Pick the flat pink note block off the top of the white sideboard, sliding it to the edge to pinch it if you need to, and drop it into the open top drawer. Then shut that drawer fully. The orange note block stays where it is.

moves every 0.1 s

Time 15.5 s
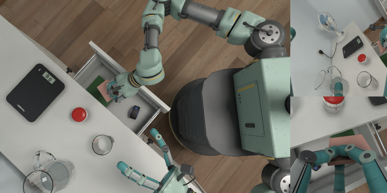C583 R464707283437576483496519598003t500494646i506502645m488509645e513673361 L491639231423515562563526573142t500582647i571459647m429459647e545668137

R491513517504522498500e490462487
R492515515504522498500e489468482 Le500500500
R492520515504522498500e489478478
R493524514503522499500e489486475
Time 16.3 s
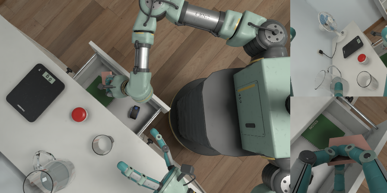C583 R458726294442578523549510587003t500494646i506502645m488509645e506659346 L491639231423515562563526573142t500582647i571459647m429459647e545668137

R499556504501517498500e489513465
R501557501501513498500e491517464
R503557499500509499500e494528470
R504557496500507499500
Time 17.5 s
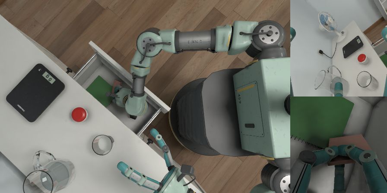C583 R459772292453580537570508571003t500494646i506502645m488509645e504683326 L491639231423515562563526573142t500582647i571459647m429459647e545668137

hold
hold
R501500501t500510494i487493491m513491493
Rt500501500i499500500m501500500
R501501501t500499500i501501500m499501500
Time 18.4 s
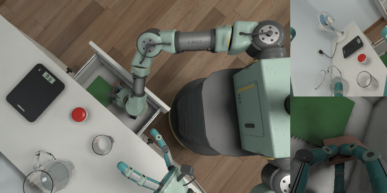C583 R460772292453580537570508571014t500488646i511505646m483512646e504683325 L491639231423515562563526573142t500582647i571459647m429459647e545668137

R507475496t500487501i511508501
R504462499500498500500t500493500m493503500
R500451503501497501500m498500500
R496443508501496501500m502498500
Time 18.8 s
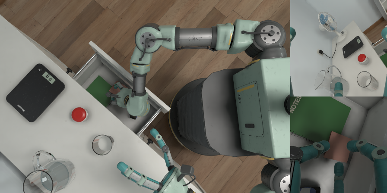C583 R461760291452580536568508573039t500475646i522512647m472517646e502674327 L491639231423515562563526573142t500582647i571459647m429459647e545668137

R494441510501495501500m504497500
R492440511500495500500m505497500
R492440511500495500500
R492443511500495500500
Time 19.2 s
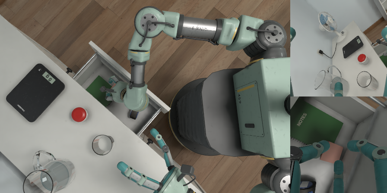C583 R458739295449579534564508577036t500474646i522512647m477513646e503658335 L491639231423515562563526573142t500582647i571459647m429459647e545668137

R493447510501496501500
R495459508501497501500
R497471505501498500500
R499485503
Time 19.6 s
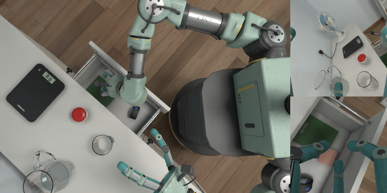C583 R456724297447578532560508580035t500474646i522512647m478513646e505647339 L491639231423515562563526573142t500582647i571459647m429459647e545668137

hold
hold
hold
R499497508498498501500t500508500i495498500m506496500
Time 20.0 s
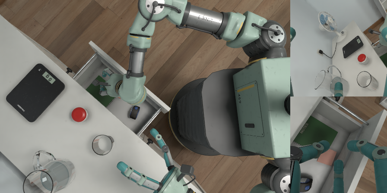C583 R456722297447579532560508580035t500475646i522512647m478513646e505646340 L491639231423515562563526573142t500582647i571459647m429459647e545668137

R496494517496495501500t500510500m509495500
R493491534493491502500t500505500i495497500m508495500
R490488547491487502500t500504500i495497500m504498500
R490488557489484502500i495497500m502499500
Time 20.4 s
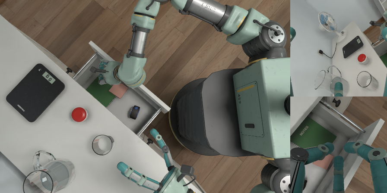C583 R452719309443580519550515585018t500483646i516509647m486508646e510647355 L491639231423515562563526573142t500582647i571459647m429459647e545668137

R493490559488482502500t500506498i494496497m506497497
R498495555488481501500t500501500i498499500m501499500
R504500549488481502500
R511506540488481502500
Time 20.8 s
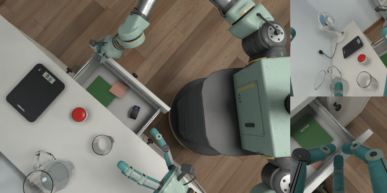C583 R451718327440580493529529591013t500485646i513508647m488507646e527652381 L491639231423515562563526573142t500582647i571459647m429459647e545668137

R519513532488481503500
R529521520489481504500
R538528509489481505500e543522530
R545534497489483506500e538523522
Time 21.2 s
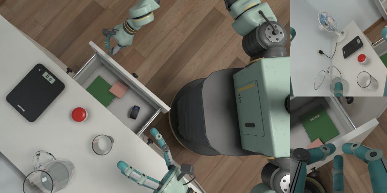C583 R461726334441575469506542590014t500485646i513508647m487507646e544661396 L491639231423515562563526573142t500582647i571459647m429459647e545668137

R548536489490485506500e533523517
R549538484490486506500e527523512
R549538482490486506500
R548538481489486505500
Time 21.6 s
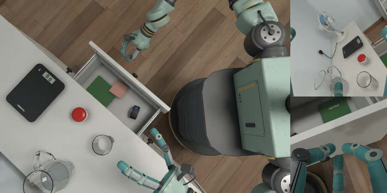C583 R476738329443567452489552585014t500485646i513508647m487507646e556669402 L491639231423515562563526573142t500582647i571459647m429459647e545668137

R543537479490486504500
R525529474492489503500
R504519468495493502500
R488508467497497501500e480525487
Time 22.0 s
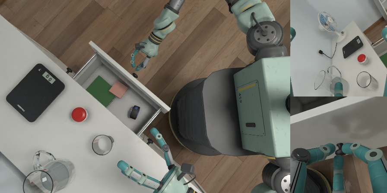C583 R486750319448558437475560576014t500485646i513508647m487507646e558678401 L491639231423515562563526573142t500582647i571459647m429459647e545668137

R482502471e478520486
R482499477e480514487
R483498479e479510487
R479498476e475510484
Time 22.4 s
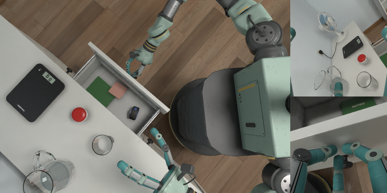C583 R480750311448558437475560576011t500489645i513508647m487507646e551684397 L491639231423515562563526573142t500582647i571459647m429459647e545668137

R472498470t500495502e468512478
R467498464t500494503e465513474 L500499499
R465498462
R466498462t500493504
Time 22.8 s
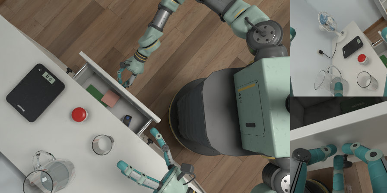C583 R469750299448558437475560576012t500487645i513508647m487507646e540688389 L491639231423515561563526573142t500582647i571459647m429459647e545668137

R467498462
R468498462t500493503
R468497462
R471497465t500493503
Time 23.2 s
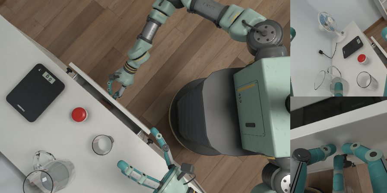C583 R458750286448558437475560576013t500487646i513508647m487507646e529691377 L491639231423515562563526573142t500582647i571459647m429459647e545668137

R474497469 L501499499
R480498475t500493503
R484498480t500493503
R487497484t500493502
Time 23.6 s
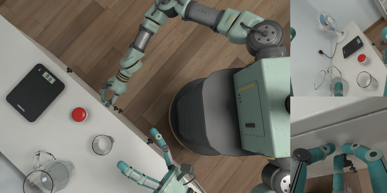C583 R451751277448558437475560576015t500484648i513508647m487507646e522692368 L491639231423515562563526573142t500582647i571459647m429459647e545668137

R489497486e486494483
R492498490t500498500e488494486
R493498492t500498501e491495489 L501499500
Rt500497502e494497492
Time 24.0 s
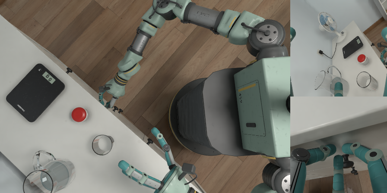C583 R449750275449558437475560576012t500487645i513508647m487507646e519690364 L491638232423515562563526573142t500582647i571459647m429459647e545668137

Rt500495503
R495499497t500493504
Rt500491505
Rt500490505i501500500
Rt500484505i505502500m496503500
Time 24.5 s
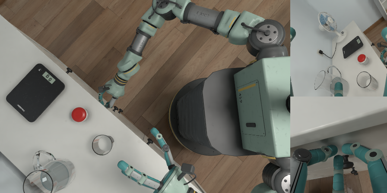C583 R449750274449558437475560576011t500489644i513508647m487507646e518690364 L491639231423515562563526573142t500582647i571459647m429459647e545668137

R499497500t500476504i510505500m491506500
R503495505t500473504
R512490512t500474504
R521486519t500477504
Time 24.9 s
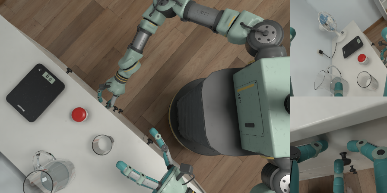C583 R451749277448558437475560576040t500466648i522512647m479513646e520690367 L490639231423515562563526573142t500582647i571459647m429459647e545668137

R528486527
R531487533500500500500t500505500
R531487534t500514499
R528488531t500514498 L501499501
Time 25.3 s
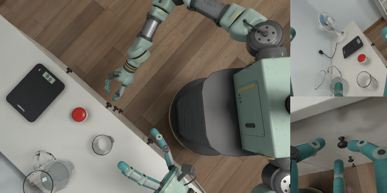C583 R461745289448558437475560576039t500469648i522513647m478513646e529687379 L491639231423515562563526573142t500582647i571459647m429459647e545668137

R522490523
R515493515
R508496507
Rt500501500
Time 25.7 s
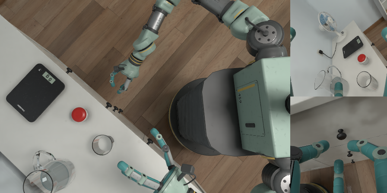C583 R466743294448558437475560576036t500474647i522513647m478513646e535685385 L491639231423515562563526573142t500582647i571459647m429459647e545668137

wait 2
R501498500
hold
R502498499
L501498501
hold
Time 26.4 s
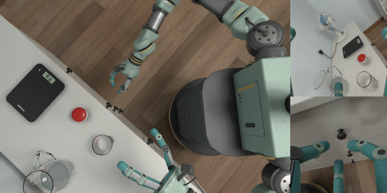C583 R466743294448558437475560576035t500474647i522513647m478513646e535685385 L491639231423515562563526573142t500582647i571459647m429459647e545668137

hold
hold
hold
hold
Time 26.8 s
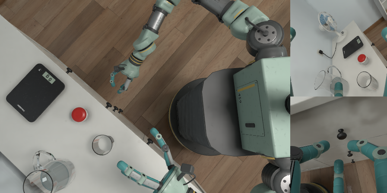C583 R466743294448558437475560576035t500474647i522513647m478513646e535685385 L491639231423515562563526573142t500582647i571459647m429459647e545668137

hold
hold
hold
hold
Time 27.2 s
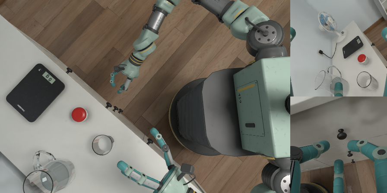C583 R466743294448558437475560576035t500474647i522513647m478513646e535685385 L491639231423515562563526573142t500582647i571459647m429459647e545668137

hold
hold
hold
hold
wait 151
done
